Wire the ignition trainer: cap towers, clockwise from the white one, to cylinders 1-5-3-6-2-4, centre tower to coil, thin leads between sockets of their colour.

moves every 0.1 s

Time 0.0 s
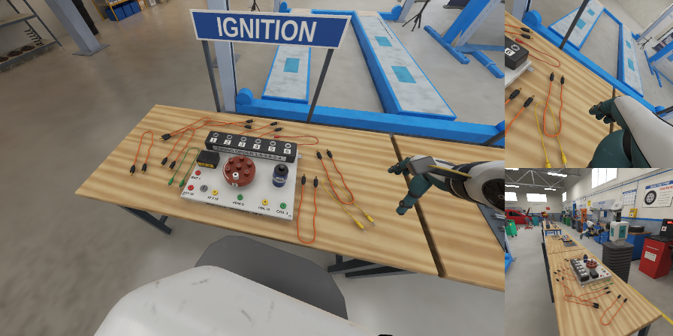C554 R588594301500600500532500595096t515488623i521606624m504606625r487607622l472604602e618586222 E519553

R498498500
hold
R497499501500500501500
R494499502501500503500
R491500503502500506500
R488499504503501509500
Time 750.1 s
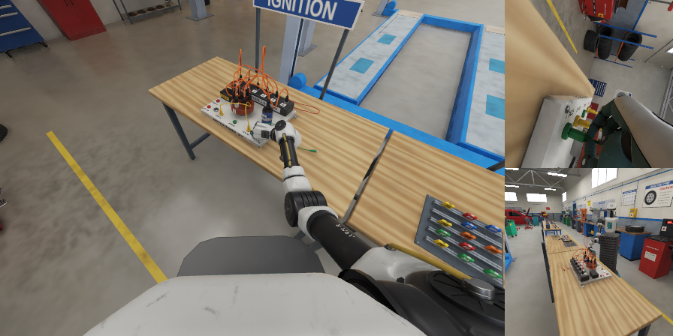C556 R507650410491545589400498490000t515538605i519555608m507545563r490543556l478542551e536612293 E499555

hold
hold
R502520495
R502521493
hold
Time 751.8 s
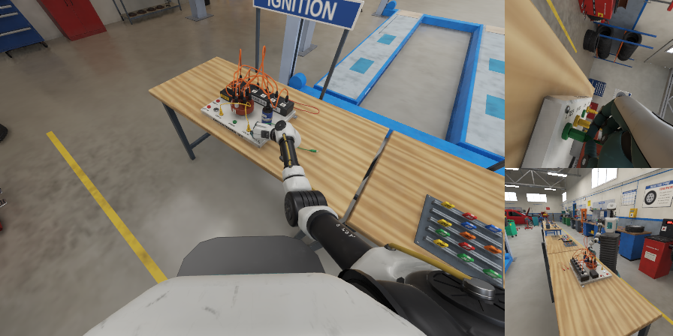C556 R507650410491545589400498490000t515539605i519555608m507545563r490543556l478542551e536612294 E499555

R502523496
hold
hold
R503524493497499498500
R504524492
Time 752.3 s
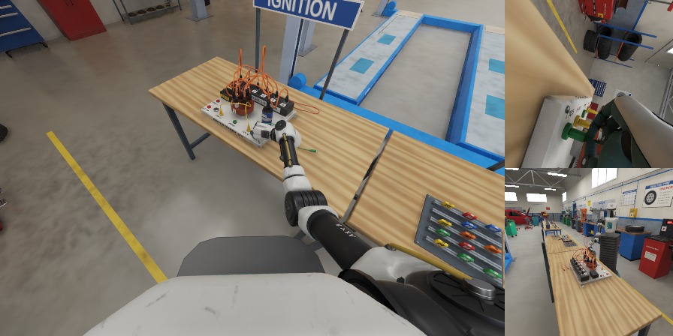C556 R507650410490545589401498490000t515539605i519555608m507545563r490543556l478542551e536612294 E499555

R505525493496499498500
R505525495
R504525497497500498500
R503525498
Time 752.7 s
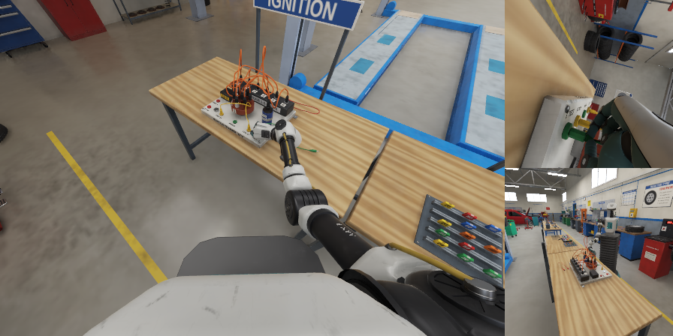C556 R508650410491546588400499490000t515539604i519555608m507545563r490543556l478542551e536611295 E499555

R501525497
R500525496
R500525494
R500526492
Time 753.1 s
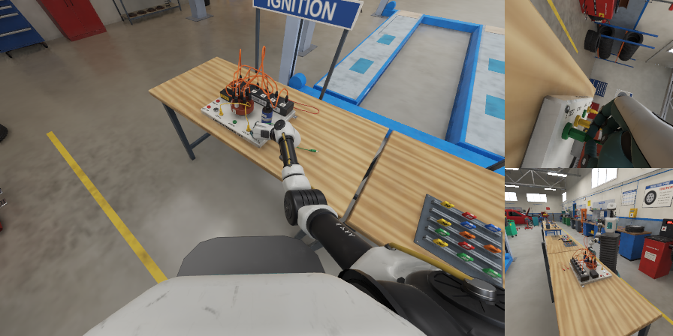C556 R507650410491546588400499490000t515539604i519555608m507545563r490543556l478542551e535611295 E499555

R502526491
R504526491
R503526493
R502526494
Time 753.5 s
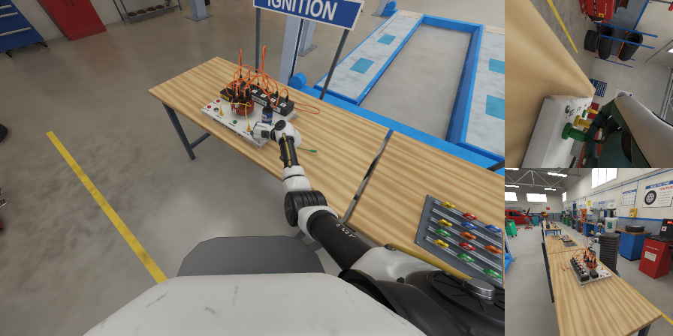C556 R508650410491546588400499490000t515539605i519555608m507545563r490543556l478542551e536612294 E499555

R502526495
hold
hold
R504526493
R506526492
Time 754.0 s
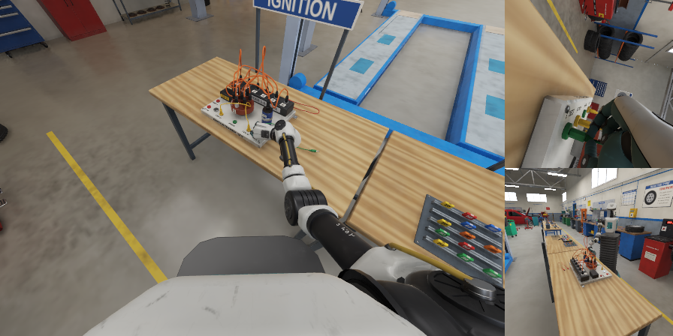C556 R507650410491546588400499490000t515539605i519555608m507545563r490543556l478542551e536612294 E499555

R506526494
R506526496
R504527497497499498500
R501527498
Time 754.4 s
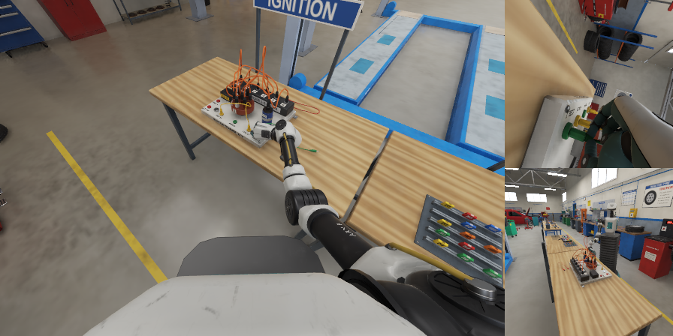C556 R508650410491546588401498490000t515539604i519555608m507545563r490543556l478542551e536611295 E499555

R500526496
R499526494
R501526491
R502526489
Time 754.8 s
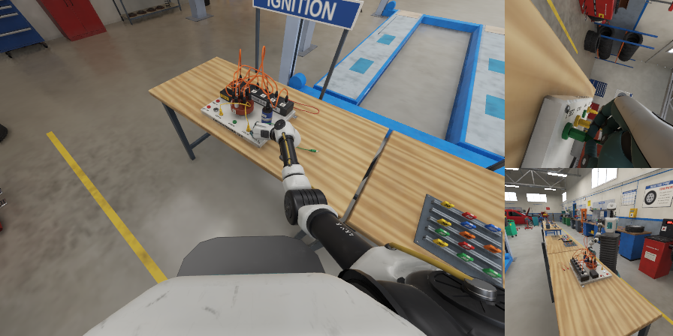C556 R507650410491546588401499490000t515539604i519555607m507545563r490543556l478542551e535611295 E499555

R504526490
R506526491
R505526492
R503526494
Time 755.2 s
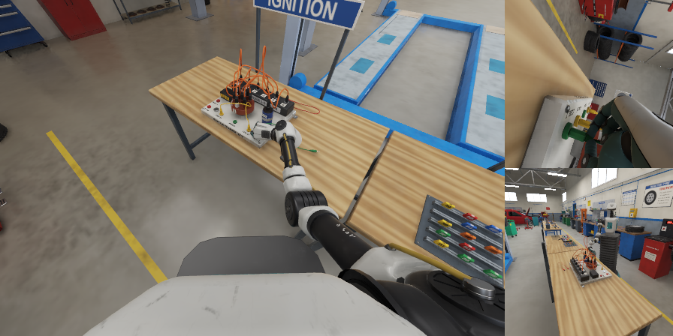C556 R508650410490546588401499490000t515539605i519555608m507545563r490543556l478542551e536612294 E499555

hold
hold
R501512496t505515491i504481488
R500501498t504509494i503487492m500500502r500499502l500499501
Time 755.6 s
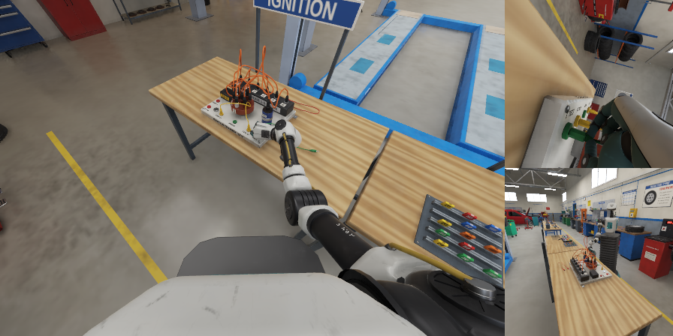C556 R508650410491547588401499490000t515539605i519555608m507545563r490543556l478542551e536612294 E499555

R500497499498500499500t503498499i500500497m500499507r500499504l500499503
R500497499t502490501i499510499m500498508r500497507l501497506
R500497500t501489502i498512500m499499506r500498508l501498507
R499497501t500489503i498511501
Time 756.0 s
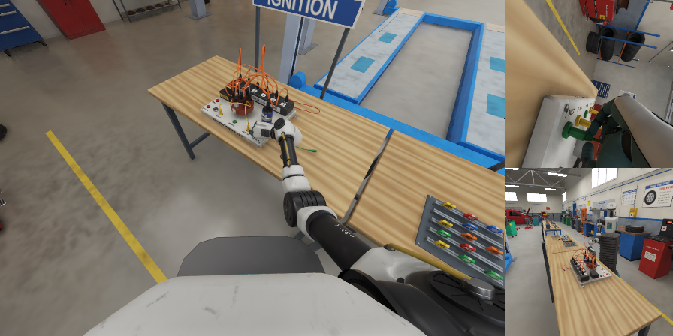C556 R507649408491549587401500490003t517534605i518560607m507543570r490541561l479539555e535612292 E499555

Rt500496501i499504501m500501504r500500502
R497498500r500500501l500500501
Ri500498500r500500501
Rm500501502
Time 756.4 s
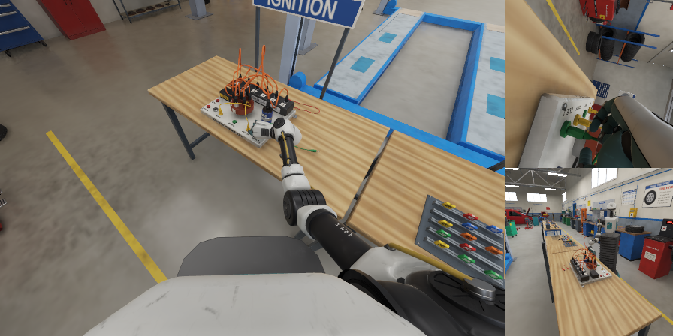C556 R507649409491549587401500490013t517527607i517567608m507543573r490540565l479539559e534611292 E499555

Ri500499500
Rm499500502
hold
R498500499
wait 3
Rt500505500i501495500m500501500
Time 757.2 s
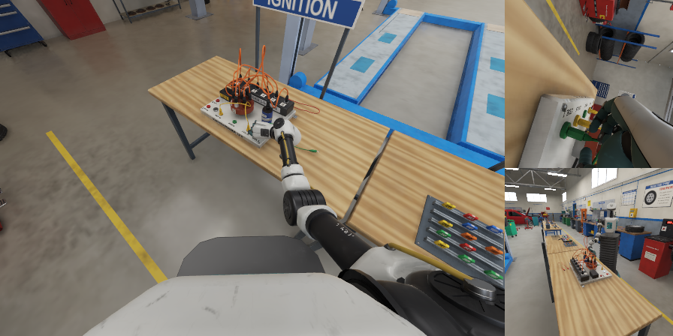C556 R507649409491548587401500490012t517528606i517566608m506543575r490540566l479539559e534611293 E499555

hold
Ri500495500
Rt500502500i500495500
Rt500501500i500495500
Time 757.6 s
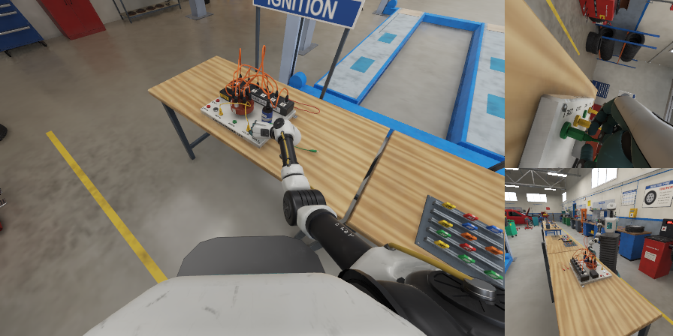C556 R507649409491549587401500490006t517532607i518561608m506544574r490540566l479539559e534611293 E499555

Rt500498500i501495500
Rt500496500i501494500
Ri501495500
Ri500494499
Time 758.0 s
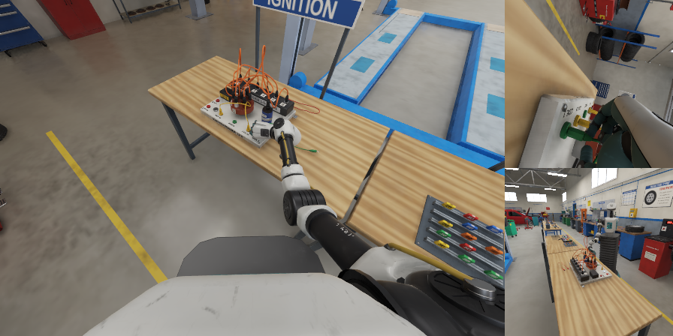C556 R507649409491549587401500490005t517529607i519555609m506544574r490540566l479539559e534611293 E499555

Rt500505498i500497497m500500499r500500499
Rt501511496i502492494m500500497r500500497l501501498
Rt502516493i503488491m500500497
Rt502514493i503486491m500500497r500500497l501501497
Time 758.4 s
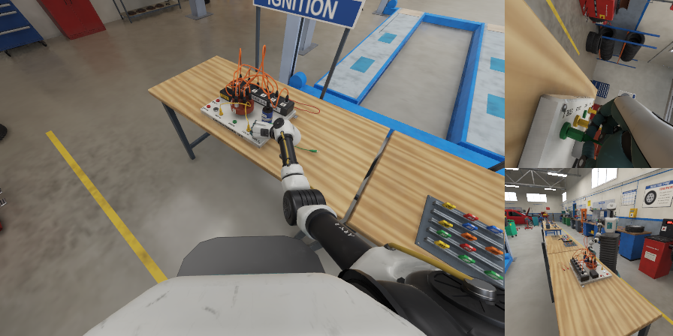C556 R507649409491548587401500490000t518536604i520552607m506544571r490540563l479540558e534611292 E499555

Rt501513494m500500497r500500497
Ri503487492m500500497r500500497l500500498
Ri503486491m500500497r500500497l500500498
Rt502513494m500500497r500500497l500500498
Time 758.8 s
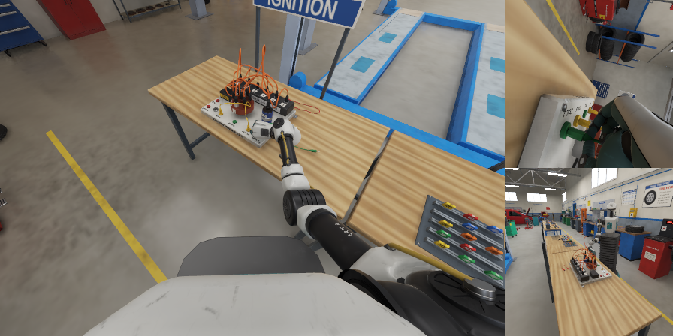C556 R507649409491548587401500490000t518537605i519552607m506544567r490540560l479540555e534611292 E499555

Rt502513493m500500497l500501498
Rm500500497r500501497l500501498
hold
Ri503485490m500501498l500501498
hold
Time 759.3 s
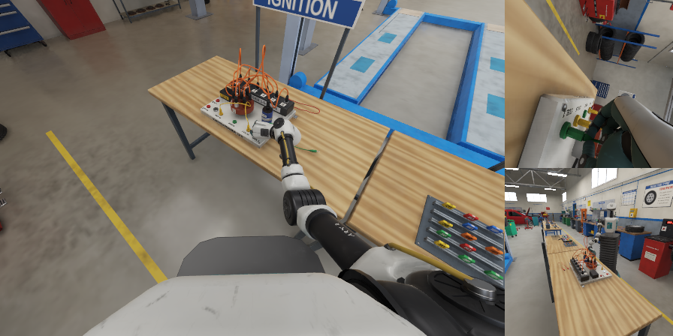C556 R507649409491549587401499490000t518537605i519552608m506545563r490541557l478541551e534611293 E499555

Rr499501499
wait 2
R500500497t502515491i504483488r500502499
R501502496t502516491
R501504496
R501507495
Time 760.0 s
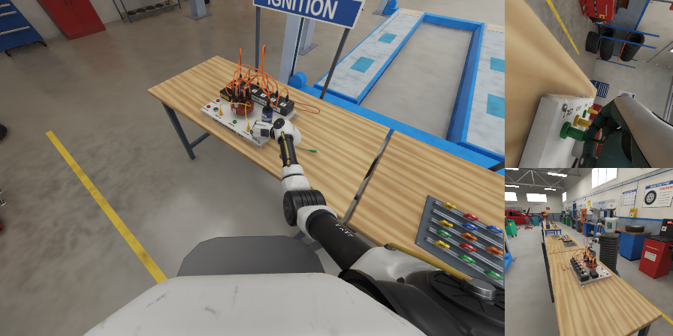C556 R507649409491548587401499490000t517538605i519552608m506545563r490543556l478542551e535611292 E499555

R502509495
R502512495
R502514495
R502515494
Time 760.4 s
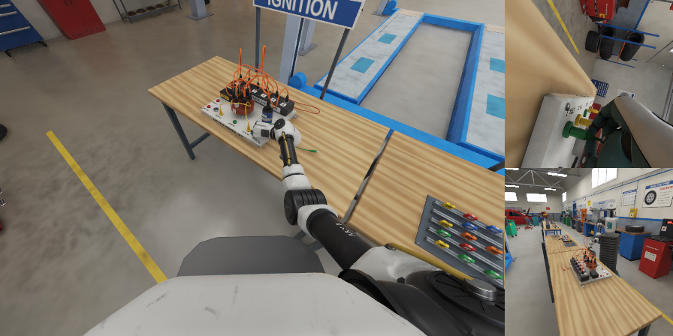C556 R507650410491547588400499490000t516540603i519552609m506545563r490543556l478542551e535611294 E499555

R501514492t504513493i504482486
hold
hold
R501516491499499499500
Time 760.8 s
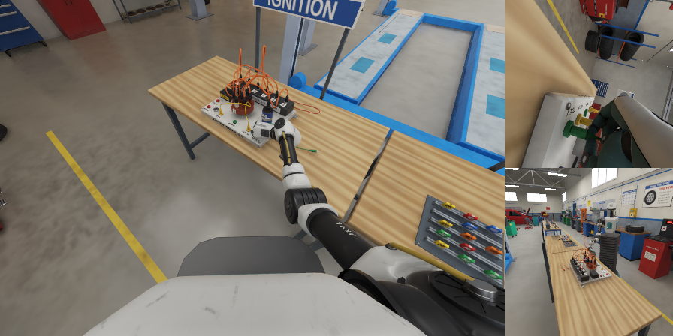C556 R507650410491547588400499490000t516541603i519551608m506545563r490543556l478542551e535611294 E499555

R501517490500499499500
R501520489
R502522489
hold
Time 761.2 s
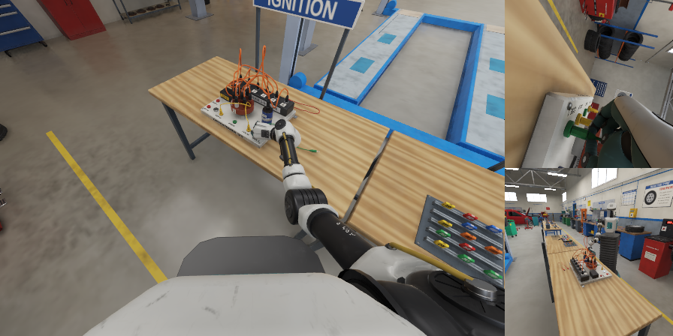C556 R507650410491545589400499490000t516541603i519552608m506545563r490543556l478542551e536611294 E499555

hold
R501523488
R500523486
R501523486
R503524487
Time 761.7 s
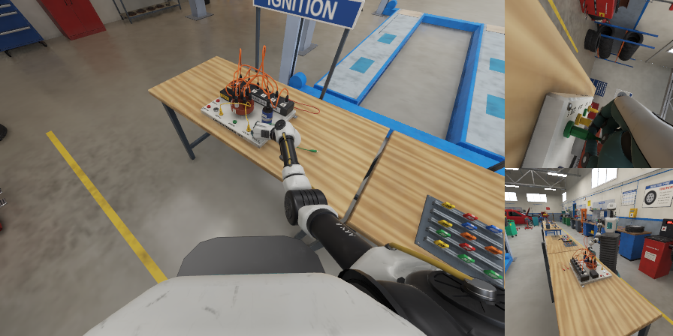C556 R507650410491545589400499491000t515541603i519552609m506545563r490543556l478542551e535611293 E499555

R503524488
R503524489
R502525490
R501525491
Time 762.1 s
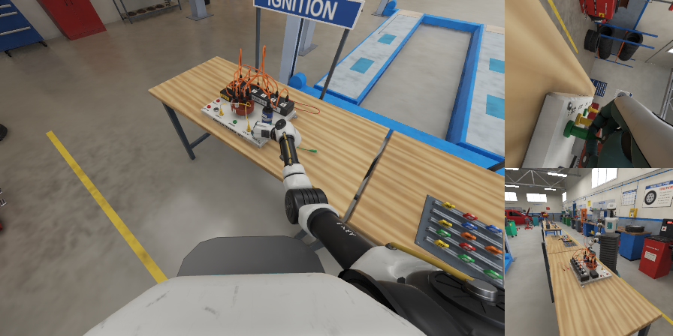C556 R508650411491545589400499490000t515541603i519552608m506545563r490543556l478542551e536611294 E499555

R499525490
R499525488
R500525486
hold
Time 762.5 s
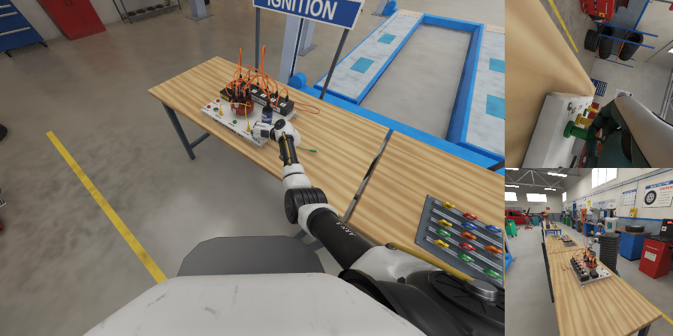C556 R507650411491545589400499490000t515541604i519551608m506545563r490543556l478542551e535611294 E499555

R501525486
R502526487
hold
hold
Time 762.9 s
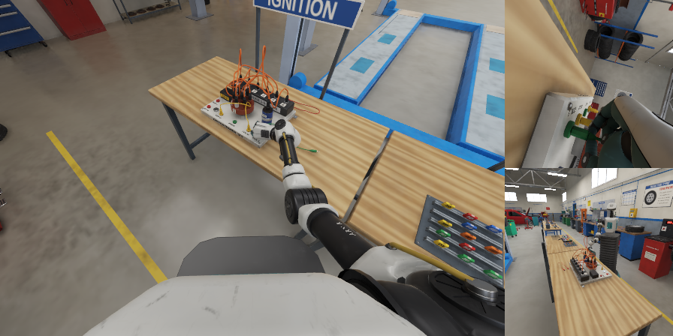C556 R507650411491545589400499490000t515541604i519551608m506545563r490543556l478542551e536611294 E499555

R502526485497499499500
R502527483496499499500
R503527484
R504527485t505514492
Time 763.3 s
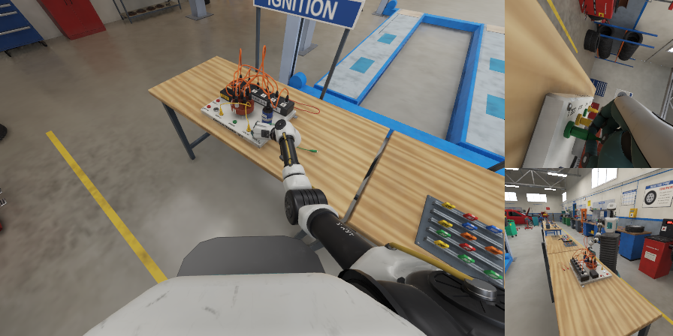C556 R508650410491546588400498491000t515541604i519552608m506545563r490543556l478542551e536611294 E499555

R504527487
R503528489
R501528489
R499527488
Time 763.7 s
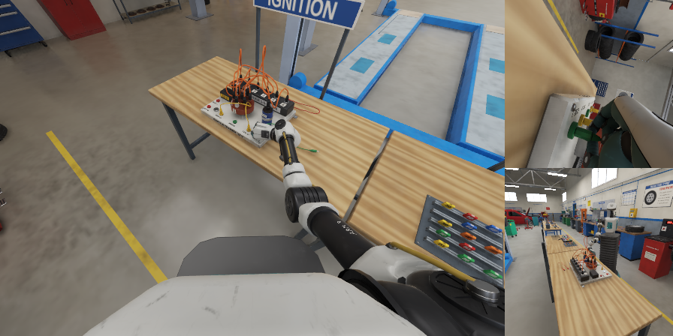C556 R508652411491547588400499491000t513542604i519552609m506545563r490543556l478542551e536610295 E499555

R499522486t507514491i505480484
R499520483
R500520482
R502521482
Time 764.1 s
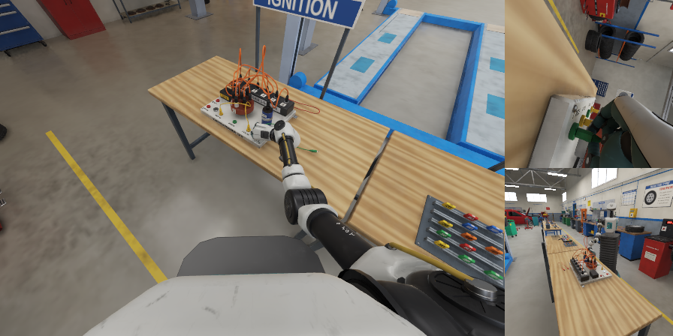C556 R507652410491546588400499491000t511542604i519551610m506545562r490543556l478542551e535611293 E499555

R502521484
R502521485
hold
hold
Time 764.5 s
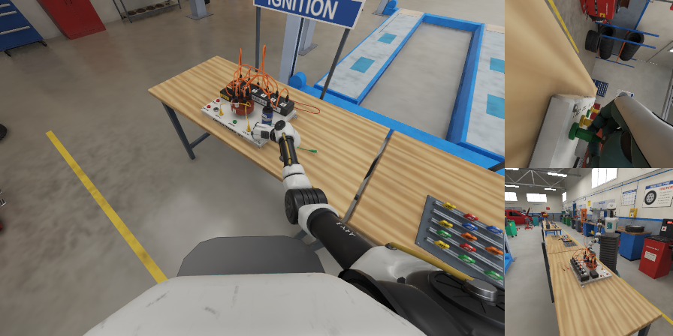C556 R507652410491546588400499490000t511542604i519551610m506545562r490543556l478542551e536611293 E499555

R500510492t509515491i505481483
R498501498499498500500t508508495i503488488m500500502r500499502l500500501
R498498498500499500500t506496501i500503495m500498507r500498506l501498505
R500497497t505487502i498515499m500499508r500499506
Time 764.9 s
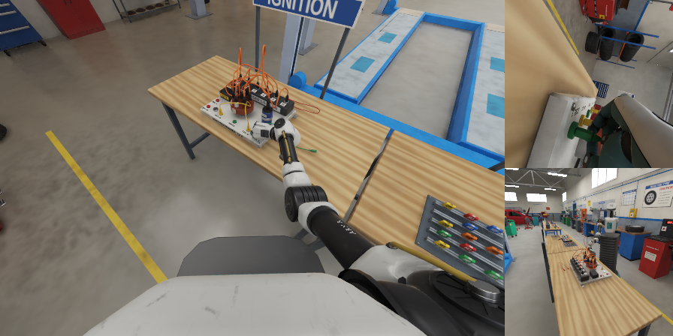C556 R507652410490548587401499490000t514541605i519552607m506543565r490542559l478540554e535610294 E499555

R499495494t504485502i498517500m500499508r500498508l501498506
R499493494t503486502i498514500m500500506l500499504
R497492496t501495501i499506500m500501509l500500503
R498493497t500499500i500501500m500501506
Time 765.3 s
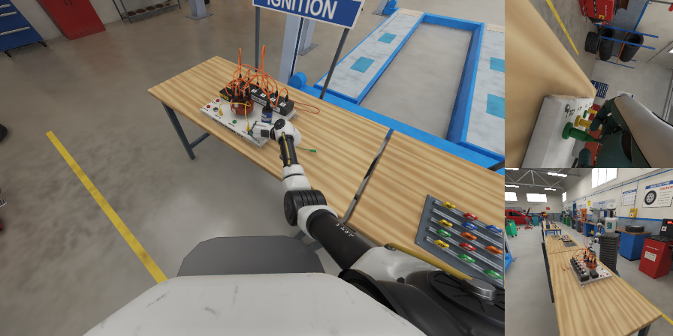C556 R507650409490548587401499489015t518526607i517569608m506543574r490540566l479539559e535611293 E499555

Ri500498500
R499497499
Rt500501500i500498500
Rt500501500m499500499
Rt500504500i501495500
Rm500500498
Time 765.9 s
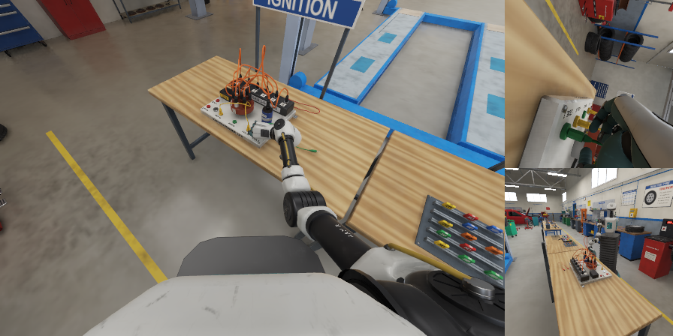C556 R507649408490548587401499489012t517528607i517566608m506544575r490540566l479539559e534612292 E499555

Rt500504500i500495500
Ri500495500
Rt500502500i500495500
Rt500502500i501495500
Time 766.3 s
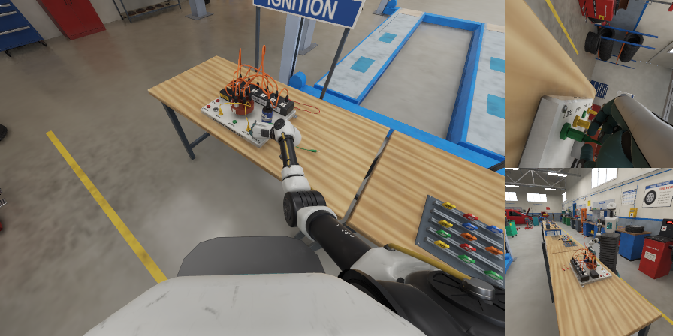C556 R507649408490548587401499489004t517532607i518559608m506544574r490540566l479539559e534612292 E499555

Rt500503500i501495500
Rt500503500i501495500
Rt500503500i500495500
Rt500503500i500500499
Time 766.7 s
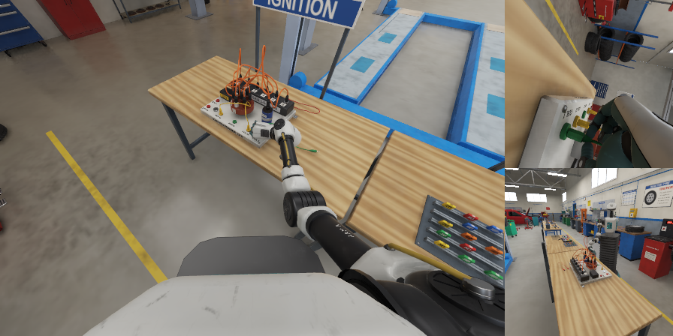C556 R507649408490548587401499489000t517535607i519555609m506544574r490540566l479539559e534612292 E499555

Rt501503497i501496497m500500499
Rt501508494i502491494m500500497r500500497l500500497
Rt502513491i503485491l501500497
Rm500500497r500500497
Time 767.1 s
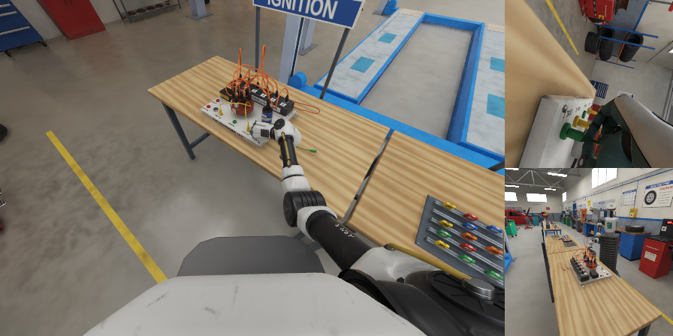C556 R507649408490548587401499489000t518536605i519553607m506544572r490540564l479539557e534612292 E499555

Rt502513493m500500497r500500497l501501498
Ri503487492m500500497l501500498
Rt502514493m500500497r500500497l500500498
Rt501514492i503486491m500500497r500500497l500500498
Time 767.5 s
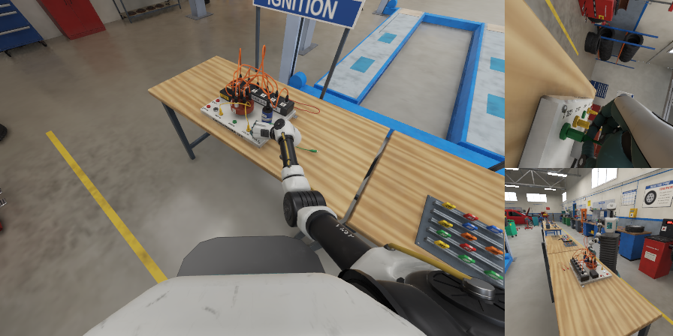C556 R507649408490548587401499489000t518537606i519553607m506544569r490540561l479540555e534612292 E499555

Rm500500497l500500498
Rm500500497r500501497l500501498
Rt502515492m500500497l500501498
hold
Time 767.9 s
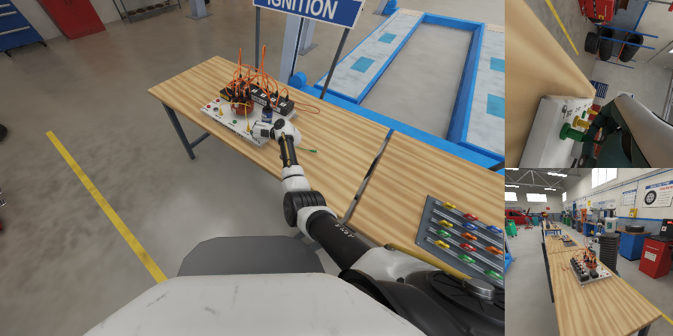C556 R507649408490548587401499489000t518537606i519553607m507544565r490541557l479541552e535612292 E499555

hold
R500500498t502517490i504484489m500501499r499501499l500501499
R500502498
R500504498i504483489r499502499
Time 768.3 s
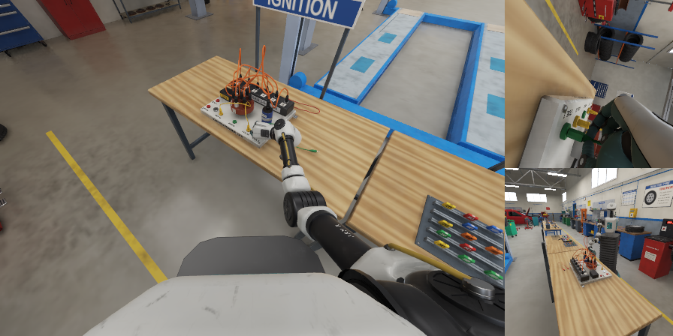C556 R507649408490547588401499489000t517537606i519553607m507545563r490541556l478542551e535612292 E499555

R500506498
R501509498
R501511497
R501513497
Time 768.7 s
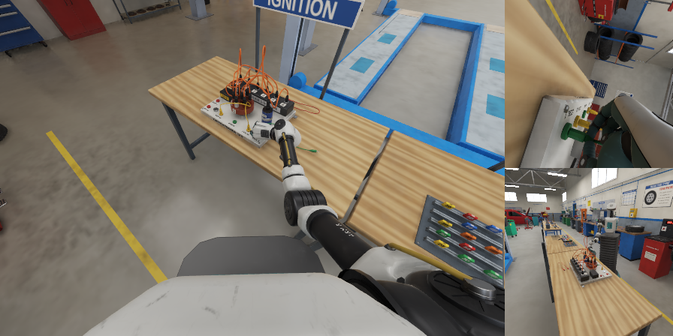C556 R507650409490547588401499490000t516537605i519553607m507545563r490543556l478542551e535612293 E499555

R502515497
R502515496
hold
hold
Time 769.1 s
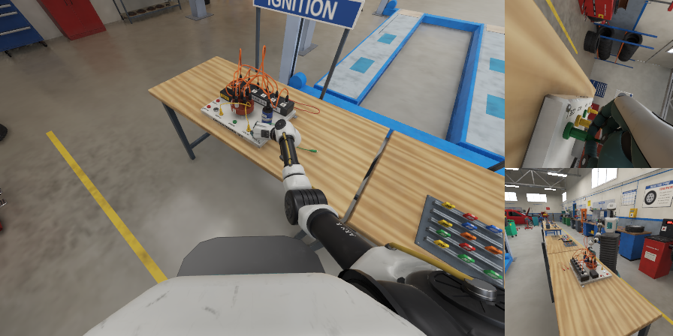C556 R507650410490546588401498490000t515539604i519554608m507545563r490543556l478542551e535611294 E499555

R501514494
R501516493
R501518493
R502520493
R502520493
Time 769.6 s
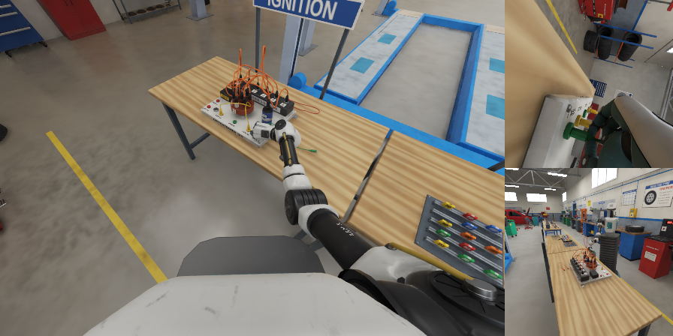C556 R507650410490546588401498490000t515539604i519554608m507545563r490543556l478542551e536611294 E499555

hold
hold
R503521492499500498500
R504522491
R504522492
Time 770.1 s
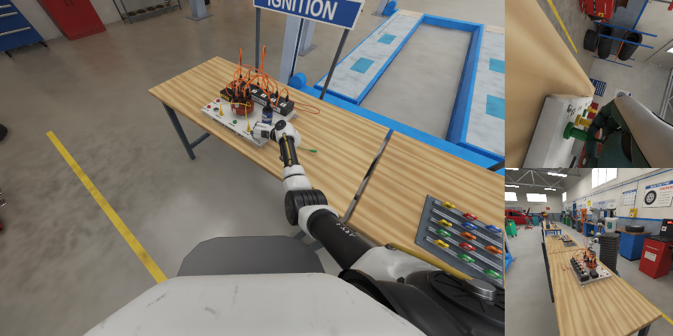C556 R507650410491545589400498491000t515539604i519554609m507545563r490543556l478542551e536611294 E499555

R504522493
R503522494
R501523495
R500523494
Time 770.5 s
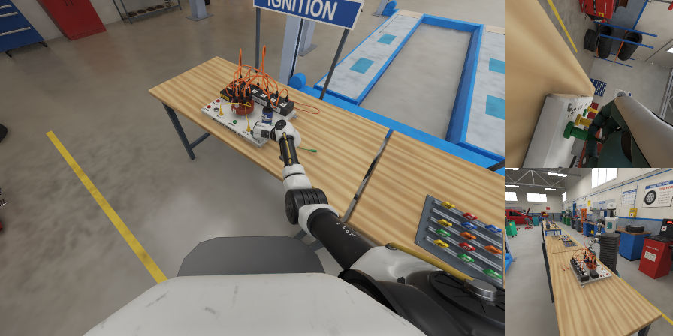C556 R507650411491545589400498491000t515540603i519554608m507545563r490543556l478542551e536611295 E499555

R500523492
R500523490
R501523489
R502524489
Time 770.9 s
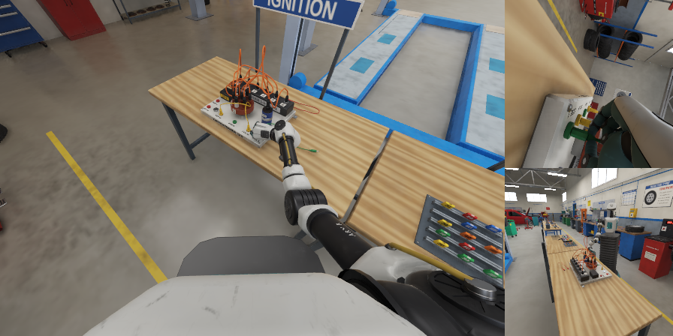C556 R507650410491545589400498491000t515539604i519554608m507545563r490543556l478542551e535611294 E499555

R503524490
R503524491
R502524492
hold
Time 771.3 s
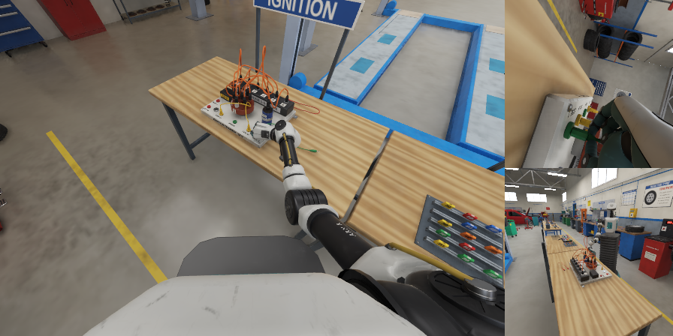C556 R507650410491545589400498491000t515539604i519554608m507545563r490543556l478542551e536611294 E499555

hold
R503525489497499497500
R505525488
R506526489
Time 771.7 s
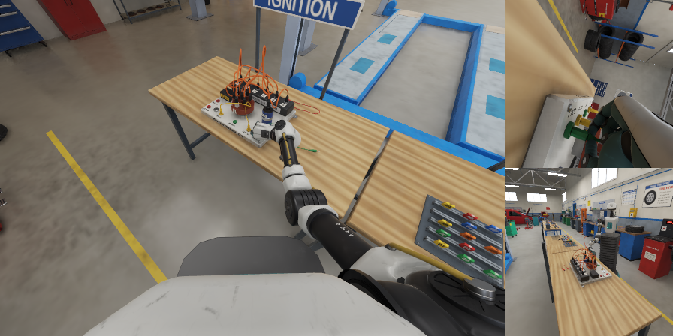C556 R508650410491545589400499490000t515540604i519554609m507545563r490543556l478542551e536611294 E499555

R506526491497499498500
R504526493
R502526493
R500526492
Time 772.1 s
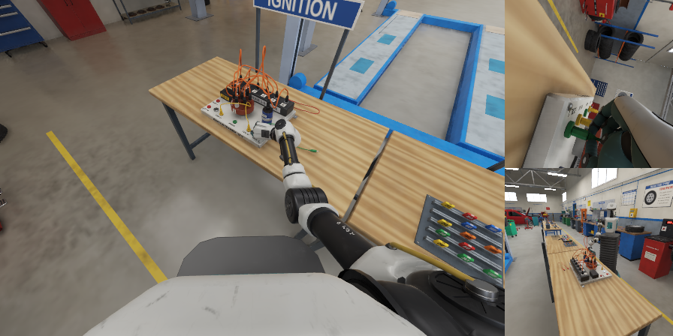C556 R508650411491546588400499490000t515540603i519554608m507545563r490543556l478542551e536611295 E499555

R500526490
R500526488
R501527487
R503527486
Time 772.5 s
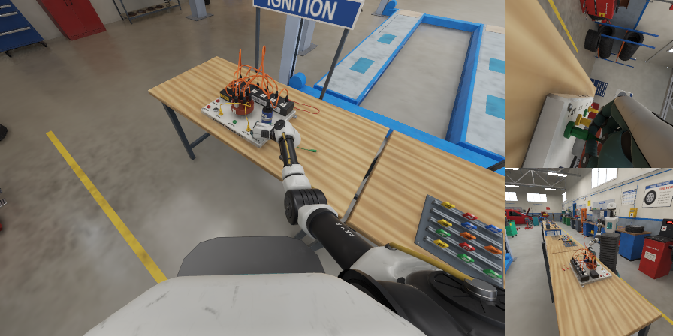C556 R507650410491546589400499491000t515540604i519554609m507545563r490543556l478542551e535611294 E499555

R504527487
R503527489t505514492i505481486
R503528490
hold
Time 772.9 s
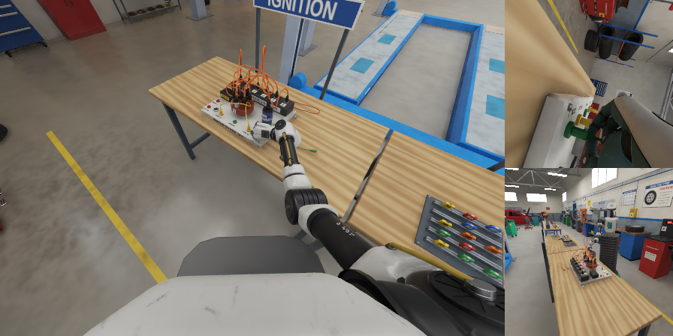C556 R508650410491546589400499490000t515540603i519554609m507545563r490543556l478542551e536611294 E499555

hold
R503528487
R505528485
R506528487
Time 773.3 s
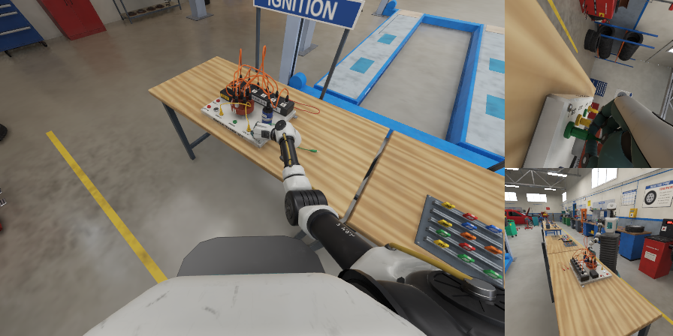C556 R508650410491545589400499491000t515540604i519555609m507545563r490543556l478542551e536612293 E499555

R507528490
R505528491
R503528492
R501528492497499498500
